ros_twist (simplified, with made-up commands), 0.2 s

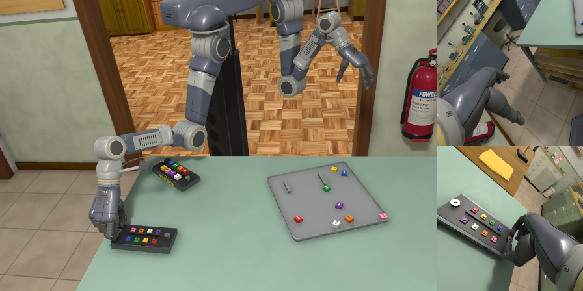R 167 -736 30, -1 0 -100, 55 -83 0, 10, tips 18 29 106, 17 65 108, 6 43 74, -10 39 65, -21 39 59. L 371 200 138, 0 0 -100, -100 0 0, 96, tips 15 12 123, 21 -106 124, 4 -106 125, -13 -107 122, -28 -104 102. Base. Camera 940 -1014 775, -62 56 -55, 72 68 -12

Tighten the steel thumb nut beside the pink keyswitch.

right_twist: {linear: {x: 0.004, y: 0.001, z: -0.006}, angular: {x: 0.02, y: -0.02, z: 1.86}}
right_gripper: {position: 0.010}
right_thumb: {thumb_x: 0.000, thumb_y: 0.000, thumb_z: 0.000}
right_index: {index_x: 0.000, index_y: 0.000, index_z: 0.000}
right_middle: {middle_x: 0.000, middle_y: 0.000, middle_z: 0.000}
right_ring: {ring_x: 0.000, ring_y: 0.005, ring_z: 0.003}
right_little: {little_x: 0.000, little_y: 0.000, little_z: 0.000}
left_twist: {linear: {x: 0.000, y: 0.000, z: 0.000}, angular: {x: 0.00, y: 0.00, z: 0.00}}
left_gripper: {position: 0.096}
left_thumb: {thumb_x: 0.000, thumb_y: 0.000, thumb_z: 0.000}
left_index: {index_x: 0.000, index_y: 0.000, index_z: 0.000}
left_middle: {middle_x: 0.000, middle_y: 0.000, middle_z: 0.000}
left_ring: {ring_x: 0.000, ring_y: 0.000, ring_z: 0.000}
left_little: {little_x: 0.000, little_y: 0.000, little_z: 0.000}
cmd_vel: {linear: {x: 0.000, y: 0.000}, angular: {z: 0.00}}
